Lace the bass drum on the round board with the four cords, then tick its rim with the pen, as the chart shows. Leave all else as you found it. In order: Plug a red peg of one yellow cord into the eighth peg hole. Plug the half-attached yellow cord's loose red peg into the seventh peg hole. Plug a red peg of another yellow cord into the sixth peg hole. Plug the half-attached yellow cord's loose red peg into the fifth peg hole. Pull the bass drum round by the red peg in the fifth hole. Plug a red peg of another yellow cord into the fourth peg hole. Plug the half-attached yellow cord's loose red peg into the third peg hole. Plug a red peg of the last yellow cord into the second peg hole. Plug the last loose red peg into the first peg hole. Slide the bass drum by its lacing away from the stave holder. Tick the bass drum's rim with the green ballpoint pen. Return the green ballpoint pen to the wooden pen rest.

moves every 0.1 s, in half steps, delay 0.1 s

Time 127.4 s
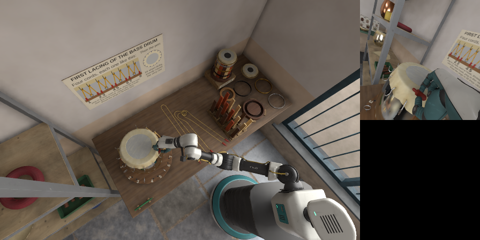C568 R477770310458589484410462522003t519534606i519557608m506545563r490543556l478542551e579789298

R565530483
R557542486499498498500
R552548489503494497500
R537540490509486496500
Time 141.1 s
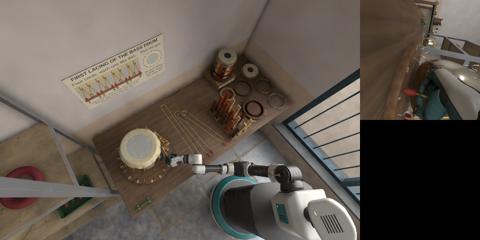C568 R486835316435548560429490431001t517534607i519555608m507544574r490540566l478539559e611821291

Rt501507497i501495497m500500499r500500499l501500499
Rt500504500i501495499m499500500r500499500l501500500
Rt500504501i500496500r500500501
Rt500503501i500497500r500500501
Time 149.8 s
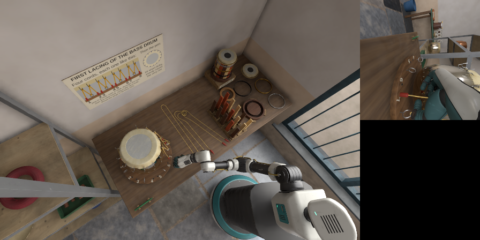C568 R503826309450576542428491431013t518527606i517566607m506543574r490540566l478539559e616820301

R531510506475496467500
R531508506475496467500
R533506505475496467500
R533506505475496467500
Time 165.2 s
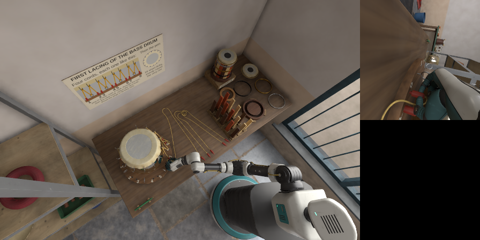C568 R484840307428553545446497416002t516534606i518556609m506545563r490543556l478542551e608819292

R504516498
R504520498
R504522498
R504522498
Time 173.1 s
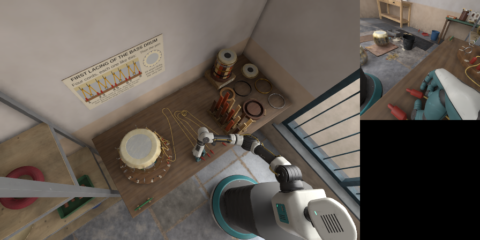C568 R550852316532591472435500424013t517527606i518567608m506543574r490540566l479539559e626802332

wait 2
Rt500505500i500495500
hold
Ri500495500
R504502498i501495500
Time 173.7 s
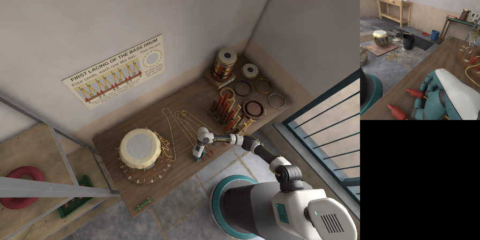C568 R550852316532591472435500424007t518531606i518563608m506543574r490540566l479539559e625802332

Ri501495500
Rt499502500
Rt499503501i500496501
Rt500501500i500499500
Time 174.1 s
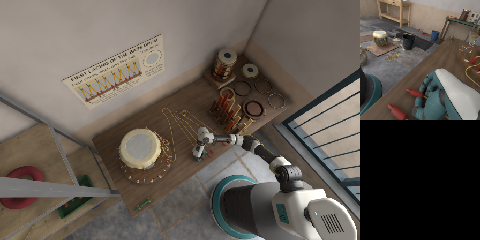C568 R550853316532591472435500424004t518532606i519559608m506543574r490540566l479539559e626802332

Rt500504498i501496497m500500498r500500498l500501498
Rt500507496i501492495m500500497r500500497l501500497
Rm500500497l501501497
Rt500508497i501491497m500500497r500500497l501501497
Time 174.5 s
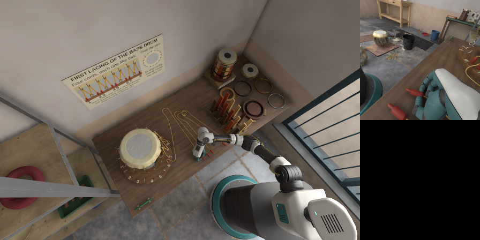C568 R550853316532591472435500424002t518534605i519557606m506543571r490540563l479539557e626802332

Rm500500497r500500497
Rm500500497l500500498
Rm500500497r500501497l500500498
hold
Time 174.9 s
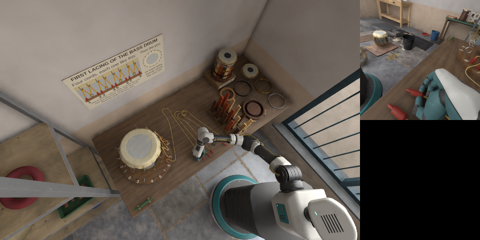C568 R550853316532591472435500424002t518534606i519557607m507544567r490541559l479540554e626802332

Rm500500497r500501497l500501498
hold
R504500498m500500497r500501498l500501498
R504496498
R503490497
R503478497m500501499r500501499l500501500
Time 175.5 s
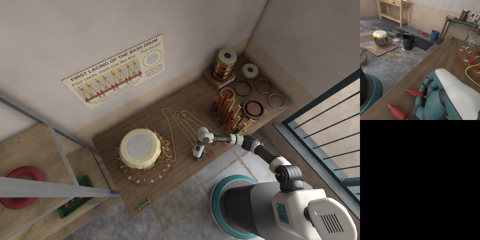C568 R550852316532591472435500424002t518534606i518557608m507544564r490542557l478541551e626802333

R502464499t500505498i501495497
R502452499t500503499i501496498
R501448497
R503456497
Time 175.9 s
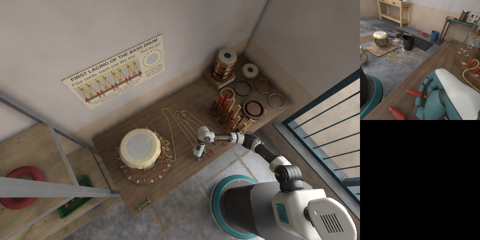C568 R550845316532591472435500424003t518534606i518558608m507544563r490543556l478542551e627798336

R504470498
R502484499
hold
hold
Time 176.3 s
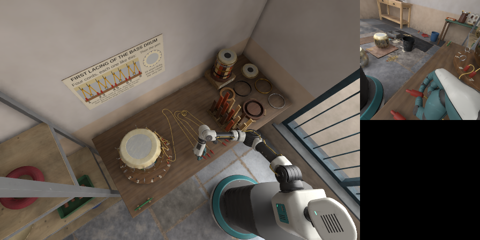C568 R550841316532591472435500424003t518534607i519558608m507544563r490543556l478542551e627796338

hold
hold
R489492485504506498500
R476488469507514497500
R460482452509522496500
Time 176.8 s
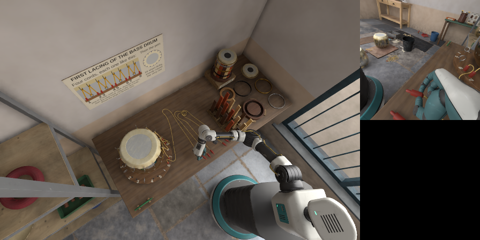C568 R548840315532591473433501426003t518534607i519558608m507544563r490543556l478542551e626798336

R449480448511528495500
R450480454514532496500
R460484467513534499500
R471486482512534503500t501503498
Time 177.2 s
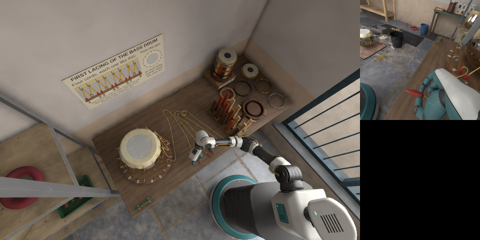C568 R538837305529592474419509442003t518534607i519558608m507545563r490543556l478542551e621805328

R478490494512534503500m500500501
R483492505511534506500
R488494512511534506500i500496498
R492494517511534506500
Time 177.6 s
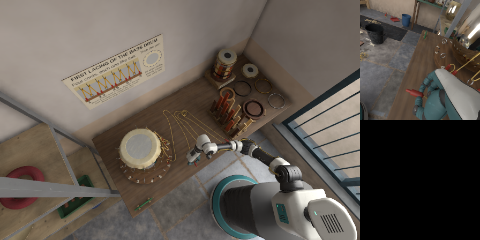C568 R533836305521595475407510463003t518534606i519558608m507544564r490543556l478542551e623807326

R493490518509534507500
R493486518508534508500
R492482517506534508500
R495482513505528507500
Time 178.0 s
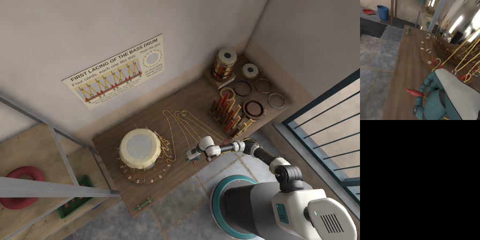C568 R531834309510597477401508488003t518534606i518558608m507545564r490543556l478542551e628808327

R497484508504520505500
R499490503502510504500
R500494500
R502496499
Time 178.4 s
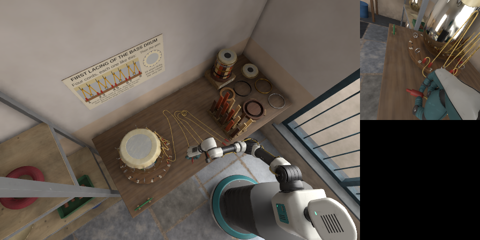C568 R530832311504597478400504500003t518534606i518558608m507545564r490543556l478542551e629808328

hold
hold
B503501505
B510504519
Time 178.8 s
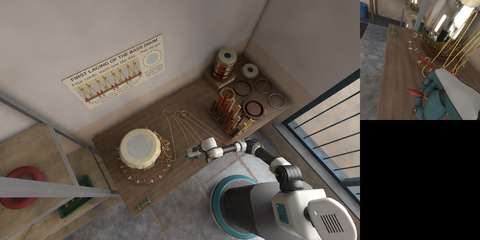C568 R529832311504597478400504499003t518534606i518558608m507545564r490543556l478542551e628808328

B518509537
R496498495502500499500 B525512551
B527513555
B524511548
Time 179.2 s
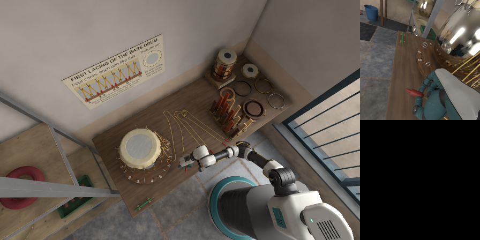C568 R511832288507598479401504487003t518534606i518558608m507545564r490543556l478542551e607808317

R502498499 B516507531
R508494503
hold
hold
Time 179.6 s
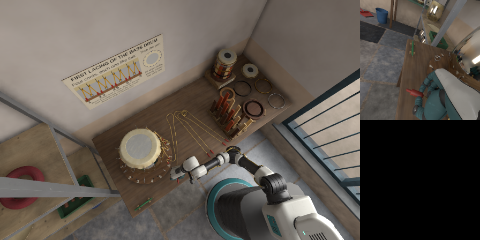C568 R504832278508598480402504481003t518534606i518558608m507545564r490543556l478542551e599807314

hold
hold
hold
hold
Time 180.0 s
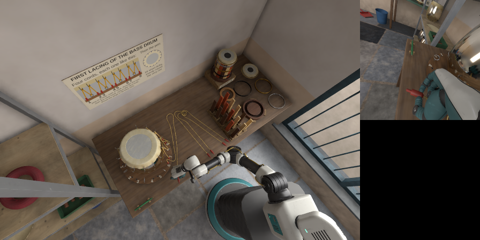C568 R504832278508598479402504481003t518534606i518558608m507545564r490543556l478542551e598808313

hold
R501494502502508504500
R496492506503516507500
R494492511505526511500
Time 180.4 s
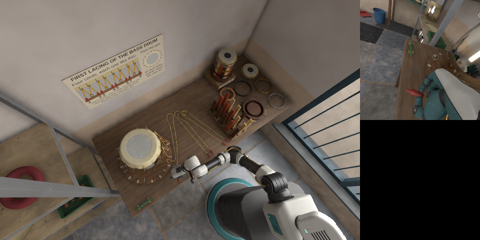C568 R503832279505598480401502487003t518534606i518558608m507545564r490543556l478542551e599809312

R494490516506532513500
R495490518505536515500t500504498
R495488519505536517500
R500488520505536517500t500505497i501495497m500500499
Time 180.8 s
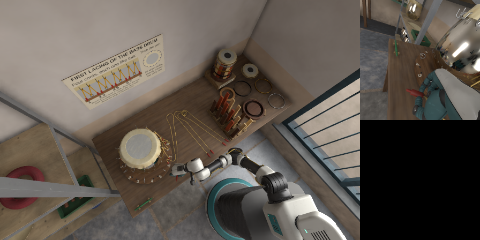C568 R501830283490598483401492511003t518534606i518558608m507545564r490543556l478542551e603812310

R504484520505536517500t500506497i501494497
R511482519503534518500t500507496i501493496
R514480522504534520500i502492496
R518478523504534520500t501508496
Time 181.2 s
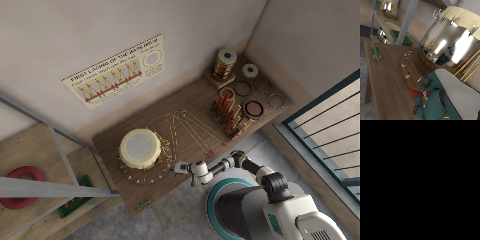C568 R502827288475596490408479534002t518534606i518557608m507544563r490543556l478542551e609816306

R520476522502536521500i502491495m500501500
R522474521502534521500
R520470522502532521500
R505452522503524516500
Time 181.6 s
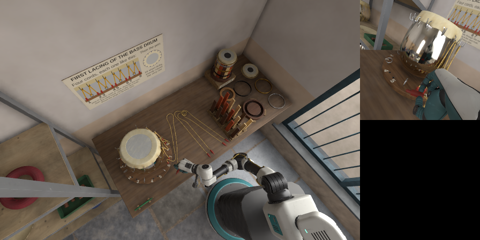C568 R505822293460591499423466554002t518534606i519557608m507545563r490543556l478542551e614819303

R485428520502514510500
R465406520502506504500
R456396519t501505497i501494497
R457392516t501503499i500497499
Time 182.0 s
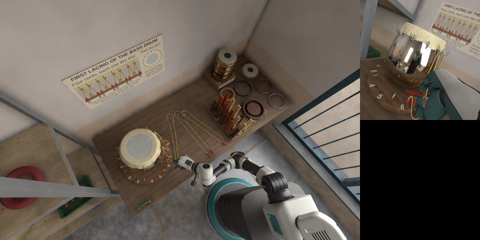C568 R499806298456590503428463559002t518534606i519557608m507545563r490543556l478542551e603814306

R462390514
R472384512i500496498
R480380509t500503498
R485382505
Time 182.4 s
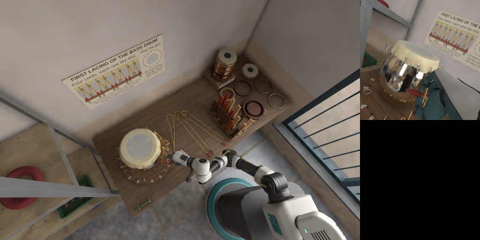C568 R493783301456590503428463559003t518534606i519558608m507545563r490543556l478542551e585805306

R483392505
R468424512
R450460520
R437490525m500499501
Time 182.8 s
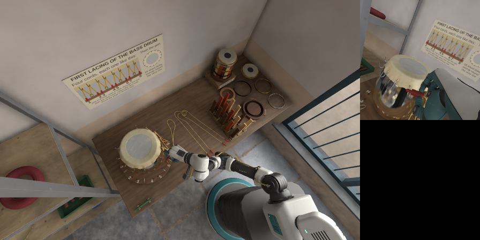C568 R486768303456590503428463559003t518534606i519558608m507545563r490543556l478542551e571798300

R432502525
R433504522t500504498i501495497
R440500517t500505497i501494496m500500499
R452498499t500506497i501493496
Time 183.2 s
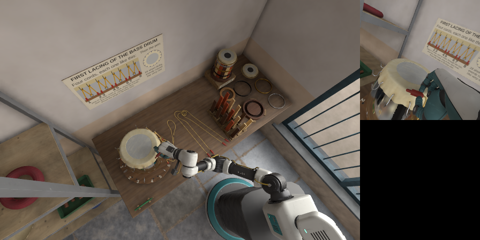C568 R472769308457590503428464559002t518534606i519557608m507544564r490543556l478542551e565794294

R464500478t501507496i502492496
R483500461t501508496
R502502454t501505497i501494497
R524506450t500503499i499496499
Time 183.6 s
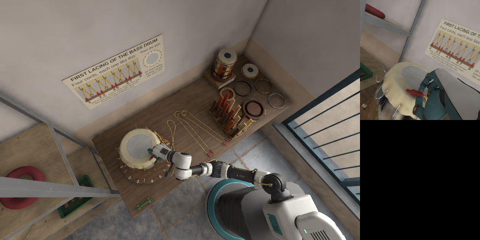C568 R467769302456590503428463559002t518534606i520557608m507545563r490543556l478542551e561794286

R541512449
R552522454
R553536455t500504498i501495497
R548552466503500501500t500505497i501494496
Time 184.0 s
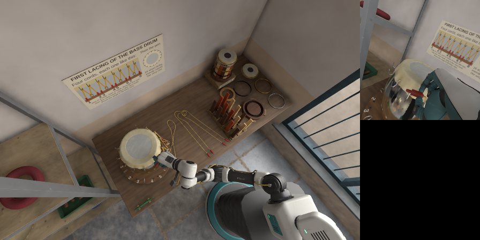C568 R476774293455589503428462559003t518534606i518558608m507545563r490543556l478542551e566802281

R546566476504502500500t501506497i502493496
R543582492512504502500t501507497i502492496
R538594507518504501500t501504498i501495497
R538604518522504501500i500496498
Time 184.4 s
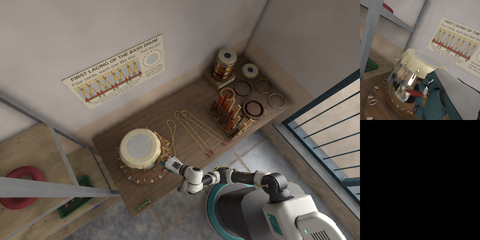C568 R484791291455589511430457557002t518534606i519557608m507545563r490543556l478542551e580815281

R536606524523504503500t501503498
R534606522521504504500m500500501
R528602520519504503500t500504499i501495498
R516596517513504501500
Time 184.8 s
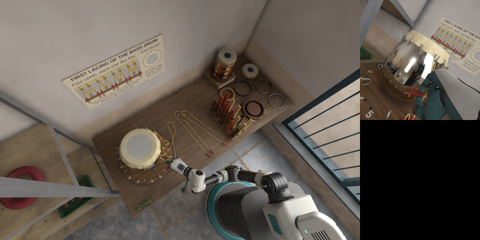C568 R491813297454585525433448552003t519534606i518558608m507545563r490543556l478542551e599823284

R503586512
R495566509503500501500
R494546507
R497522503
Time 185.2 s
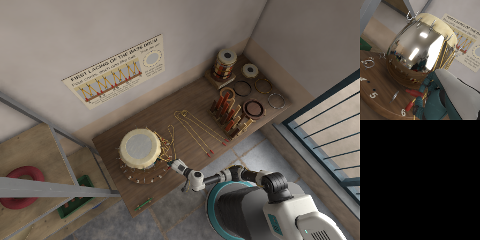C568 R490828299454584528433446551003t518533607i519557608m507545564r490543556l478542551e605825285

hold
hold
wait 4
R498504501502502499500
R493512503
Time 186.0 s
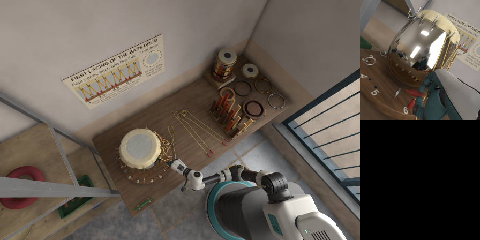C568 R490829299454584528433446551003t518533607i519557608m507545564r490543556l478542551e605825285

R487524506
R483530507
R482530503
R482522495499498503500
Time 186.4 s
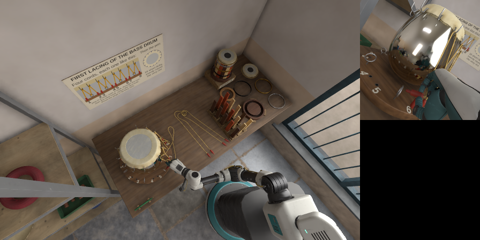C568 R487835301454584529433446551003t518533607i519557608m507545564r490543556l478542551e603825284

R484516487497498503500
R487512486497496503500
R488506488
R492502492499498503500
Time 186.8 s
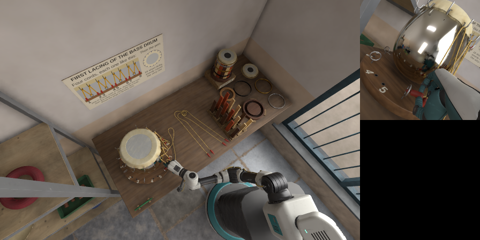C568 R483839299452584527433445550003t518533607i519557608m507545564r490543556l478542551e602825281

R498498494498498501500
R501498497
hold
hold
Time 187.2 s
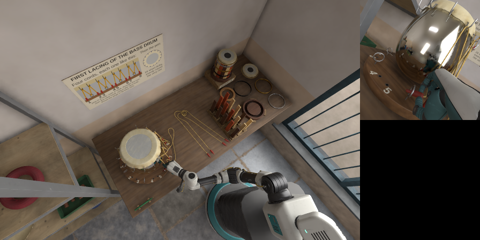C568 R482840298452584526433446550003t518533607i519557608m507545564r490543556l478542551e601825281

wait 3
R498498496
R497500493
R493500490499500503500
R493500490
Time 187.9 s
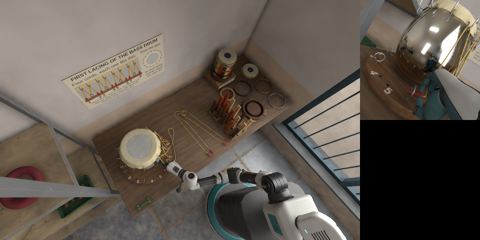C568 R482840297452584526433446550003t518533607i519557608m507545564r490543556l478542551e601825280

R494500492
R497500493
R498498494
R498496494
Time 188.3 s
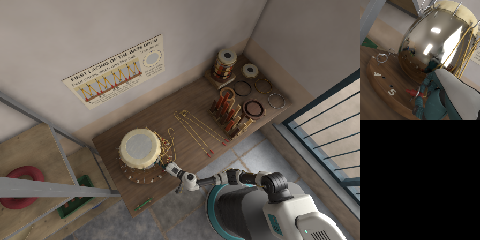C568 R480841296451583526433445551003t518533607i519557608m507545564r490543556l478542551e600825278

R498496494
Rt501505497i501494497
R502496499t501507497i501493497
Rm500500499
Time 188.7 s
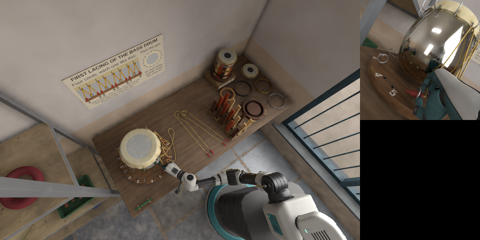C568 R480841295451583526433445551003t517534606i519557608m507545564r490543556l478542551e599825278

hold
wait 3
Rt501506497
Rt501502499i500499498m500499504r500499502l500499501
Rt500496500i499506499m500499506r500498507l501498505
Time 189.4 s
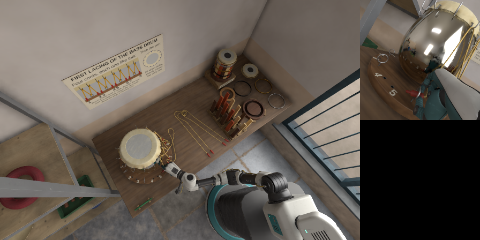C568 R480841295451583526433445551002t517534607i518557608m507544563r490542556l478542551e599825278

Rt500494500i499509499m500497509r500498506
Rt500493501i499509500m500499507
Rt500495500i499508500m500501506r500500502l500500502
Rt500498500r500500502l500500502
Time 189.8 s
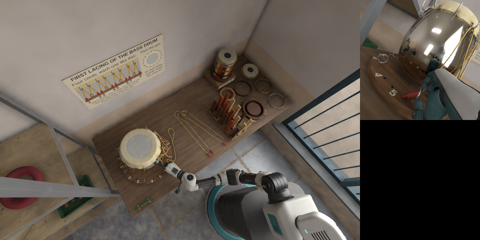C568 R480841295451583526433445550014t517527607i517567607m507543573r490540563l479540556e599825278

Rt501500499i500501500r500500502
Rt500501500i500498501r500500502l500500502
Rr500500502
Ri500498500
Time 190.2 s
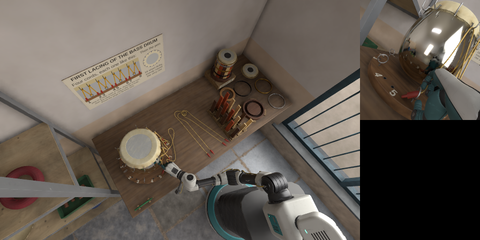C568 R480841295451583526433445551014t517527607i517567608m507544575r490540565l478540559e599825278

R504494498l500499501
R504492500
R506488499l501499501
R508484499
R511480495
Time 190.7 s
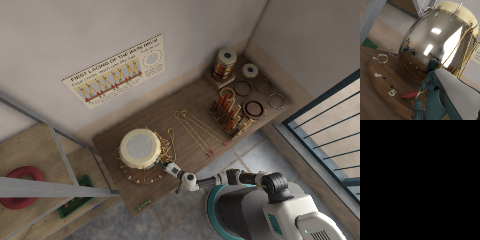C568 R480840296451583526433445550014t517527607i517567608m507544575r490540566l479539560e600825279

R516476491
R521474484
R524478481503500497500
R519484479506502489500
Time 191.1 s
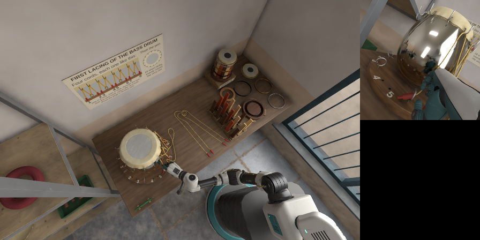C568 R484836294451583526433445550014t517527607i517567608m507544575r490540566l479539560e602826278

R509488481509506481500
R499492483515508474500
R495498485519510468500
R494500485518510466500
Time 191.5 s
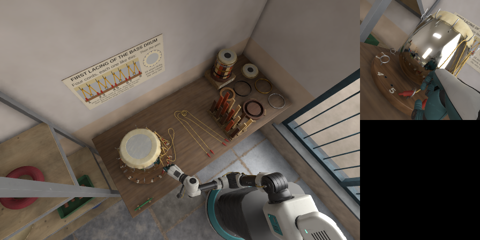C568 R485835290465587534428451549014t517527607i517567608m507544575r490540566l479539560e596825269

R494500485518510466500
R496500486519508468500
R496500486519508468500
R494500487518510466500
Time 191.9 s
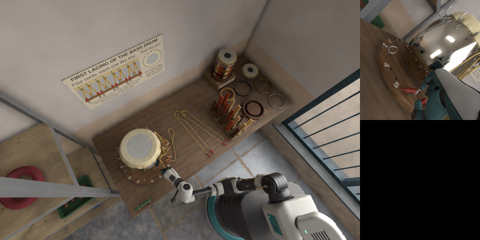C568 R485836288488587547421463548014t517527607i517567608m507544575r490540566l479539560e587821261

R494500485518510466500
R494500485518510466500
R494502487519508468500
R493502488517508469500
